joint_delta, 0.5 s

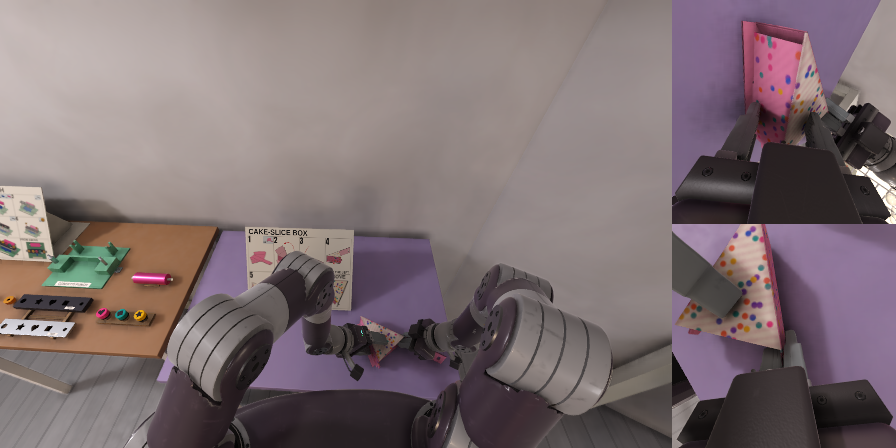R joints 32 26 88 62 82 34 -172, 337 -219 24, 28 48 -83, 86 -50 0, 6. L joints -35 47 56 81 -42 -49 87, 323 -132 46, 14 -72 -68, 14 -67 73, 57. Torso joints 780. Base. Camera 20 -5 884, 69 -4 -73, -5 -100 0

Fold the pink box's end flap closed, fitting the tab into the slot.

R518436481570454469531518 L498516495488499510503499 B500500500
